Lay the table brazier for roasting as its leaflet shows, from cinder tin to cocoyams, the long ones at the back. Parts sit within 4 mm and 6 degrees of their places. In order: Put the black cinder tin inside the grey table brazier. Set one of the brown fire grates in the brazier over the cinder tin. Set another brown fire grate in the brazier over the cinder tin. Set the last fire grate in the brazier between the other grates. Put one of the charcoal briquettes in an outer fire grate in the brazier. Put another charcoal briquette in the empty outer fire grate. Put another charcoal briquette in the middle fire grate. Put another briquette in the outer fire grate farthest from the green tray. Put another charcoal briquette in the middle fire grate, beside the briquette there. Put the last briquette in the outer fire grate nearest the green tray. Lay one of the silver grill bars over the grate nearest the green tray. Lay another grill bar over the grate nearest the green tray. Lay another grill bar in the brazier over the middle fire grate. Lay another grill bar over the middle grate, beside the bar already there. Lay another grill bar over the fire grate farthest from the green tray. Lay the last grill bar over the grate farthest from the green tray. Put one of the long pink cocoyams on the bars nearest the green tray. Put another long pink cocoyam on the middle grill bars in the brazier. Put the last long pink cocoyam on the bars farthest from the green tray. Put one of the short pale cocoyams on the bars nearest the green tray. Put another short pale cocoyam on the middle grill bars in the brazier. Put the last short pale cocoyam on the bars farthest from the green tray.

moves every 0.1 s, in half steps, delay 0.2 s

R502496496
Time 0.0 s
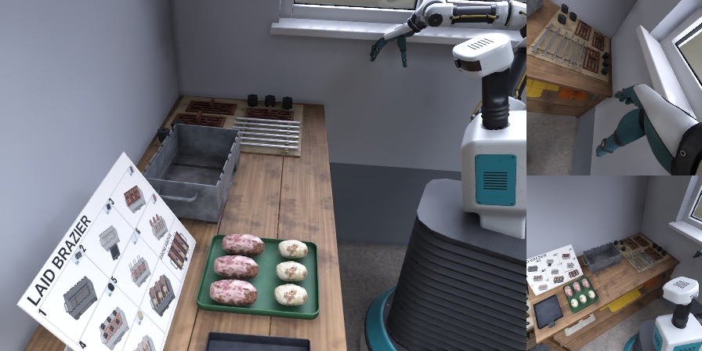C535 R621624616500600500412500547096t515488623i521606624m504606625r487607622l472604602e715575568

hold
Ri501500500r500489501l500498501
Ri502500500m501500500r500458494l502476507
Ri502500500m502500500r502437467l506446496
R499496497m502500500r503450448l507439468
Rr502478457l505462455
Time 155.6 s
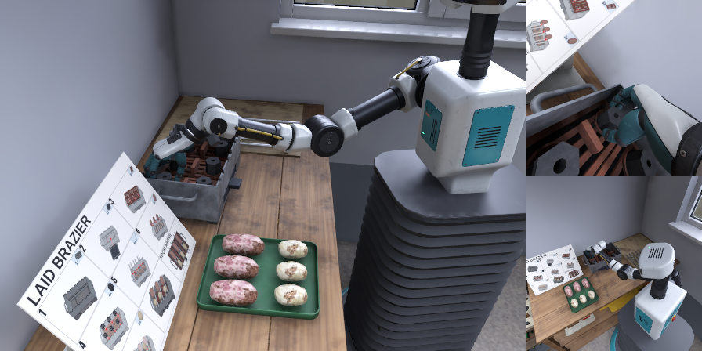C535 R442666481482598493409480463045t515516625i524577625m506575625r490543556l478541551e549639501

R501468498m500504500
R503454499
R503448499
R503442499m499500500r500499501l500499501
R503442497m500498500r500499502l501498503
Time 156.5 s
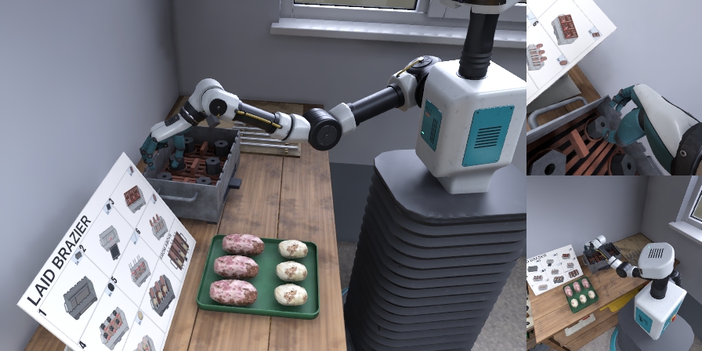C535 R441651480481598493409480463046t515516625i524577625m506577625r490541560l479539555e547633501

Rr500498503
R513490510502496501500t500512500i500489500m500488500r500500505l500500503
R528478525502490501500t501505500i500498500m500498500r500501503
R550468550503480499500t500504500i500496500m500497500
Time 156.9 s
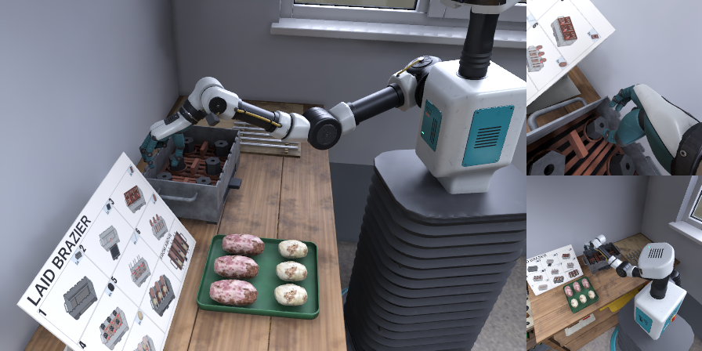C535 R441651480482598493409480463045t515517625i524576625m506576625r490539564l479539557e547634501

R567466571504472500500t500505500i500495500m500495500
R582470588504466500500t500505500i500494500m500495500
R587478590505464498500t500505500i500495500m500495500
R589480591507462499500t500505498i499497499m500498499
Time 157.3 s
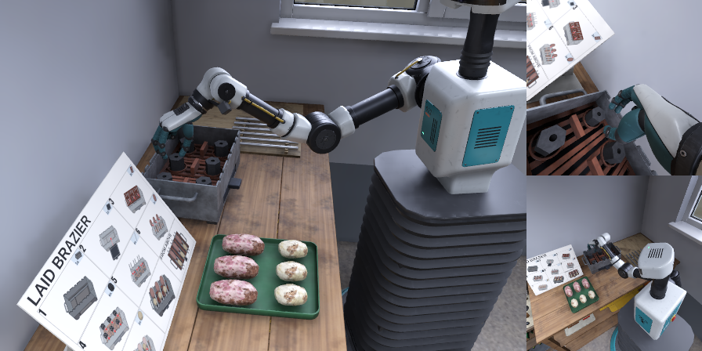C535 R453646493482598492417481448026t515526625i524567626m506567625r490540566l479539559e549643509

R589482591507462499500t500501500i500499500m500499500
R588484593507462499500
R588488595507464499500
R588492595507464499500
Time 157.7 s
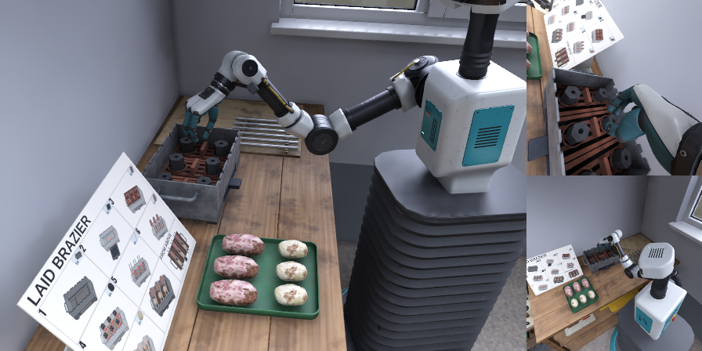C535 R467643508484598493429483431021t515529624i524565625m506566625r490540566l479539559e551651527

R588496595507466499500
R585506596508466497500
R583516595508468497500
R578532593510468498500
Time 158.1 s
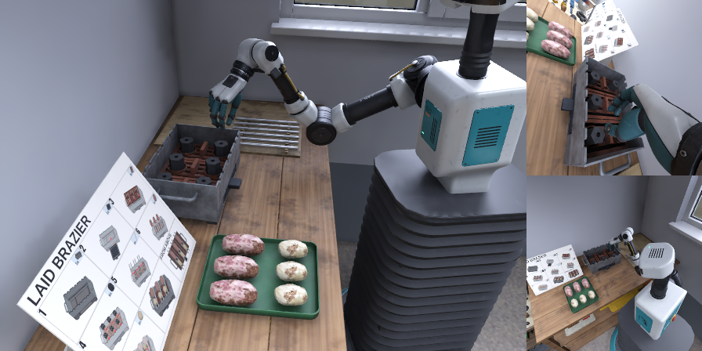C535 R484643526485599494447487416022t515528625i524565626m506566625r490540566l479539559e559653552

R572546590509468500500
R563564586509468500500
R556576581509470500500
R547586573507472499500
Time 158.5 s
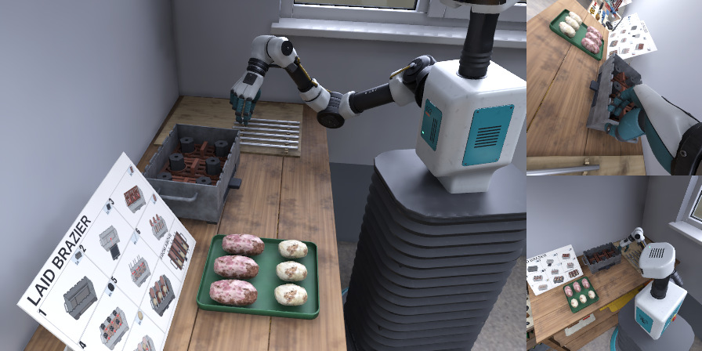C535 R498650544486599498466493406022t515528625i524565626m506566625r490540566l479539559e575650578

R543594567506474501500
R533590554506478501500
R525576539506484501500
R515550522504490500500
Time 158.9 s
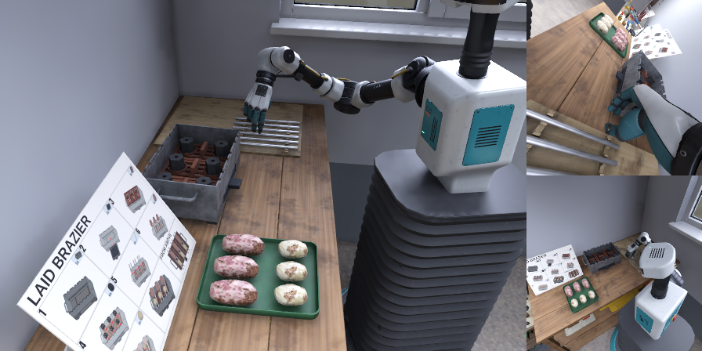C535 R506667558486599500483498401022t515528625i524565626m506566625r490540566l479539559e589647590

R507524509
R504506502500498500500
hold
hold
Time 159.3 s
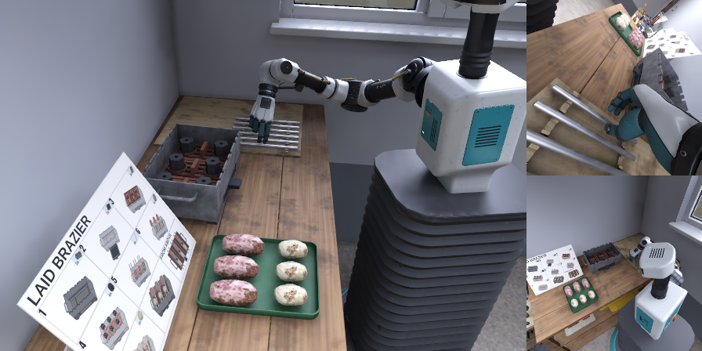C535 R509677562486599501489500401022t515528625i524565626m506566625r490540566l479539559e591648590

hold
R501512498
R501526498
R502534496
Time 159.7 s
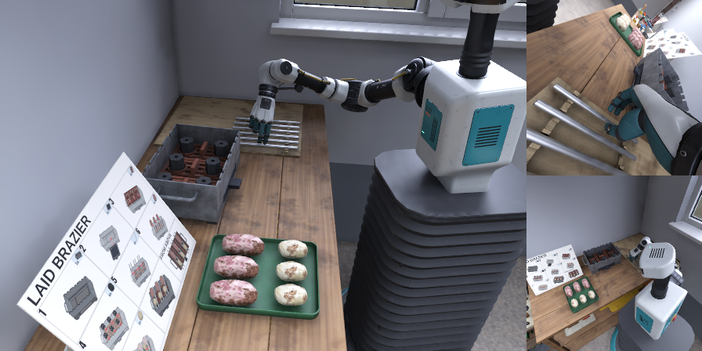C535 R509677562486599501490500401022t515528625i524565626m506566625r490540566l479539559e591648590

R503528497
R503516499
hold
hold
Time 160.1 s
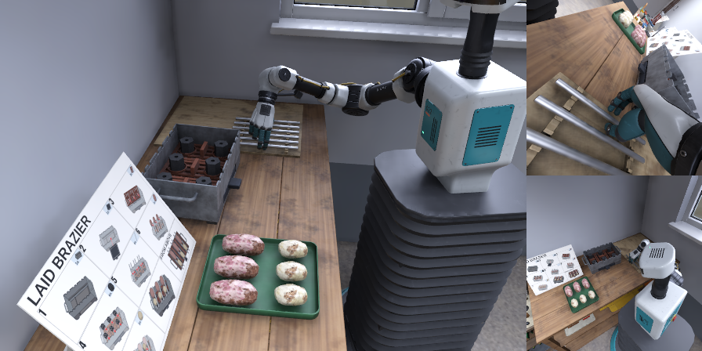C535 R509683562487599501490500401022t515528625i524565626m506566625r490540566l479539559e592651589

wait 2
Rt500506500i500494500m500495500
hold
Rt500506500i500494500m500495500
Rt500506500i499494500m500495500
Rt500506500i500494500m500495500
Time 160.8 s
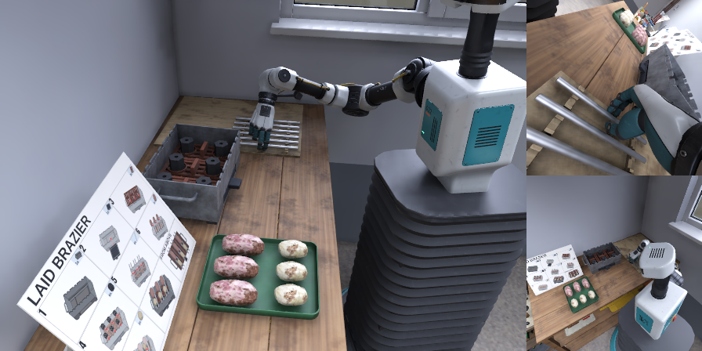C535 R509683562486599501490500401013t515533625i524560626m506562625r490540566l479539559e592651588

Rt500501499i500499499m500495499
R501496498502500501500t501506498i499496498m500498499
Rt501511496i498494498m500497498r500500498l500500499
R503496499t501516495i498492497m500495497r500500497l501500497
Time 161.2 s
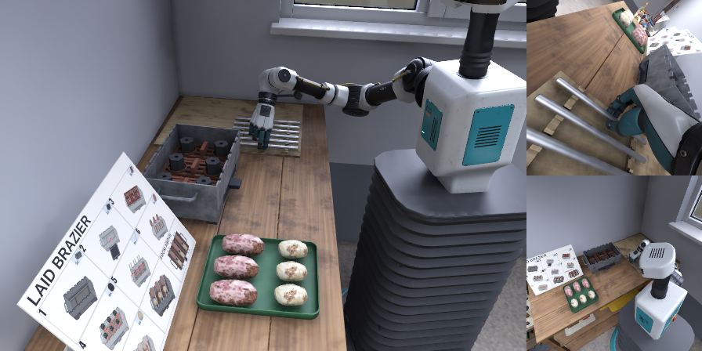C535 R509683562486599501490500401009t515534625i524558626m506558626r490540566l479539559e592651588

Ri498492497m500494497
R503494497r500500497l501501497
R502482496r500500497
R499466497l500500498
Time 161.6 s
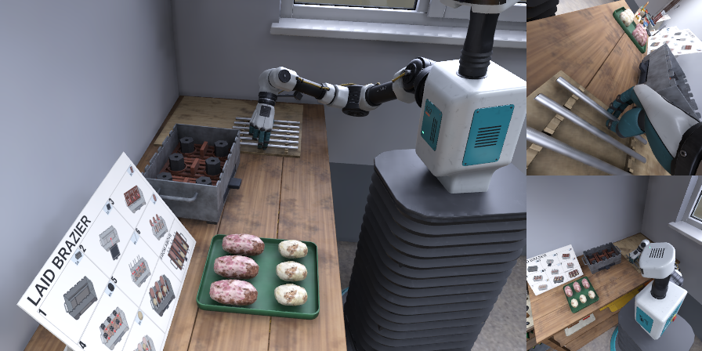C535 R509684562486599502490500401007t515536625i524557626m506558625r490540563l479539556e592651588

R492440494497502501500r500500497l500500498
R483418488496506500500
R470398478493510501500r500501497l500501498
R458390466488512502500
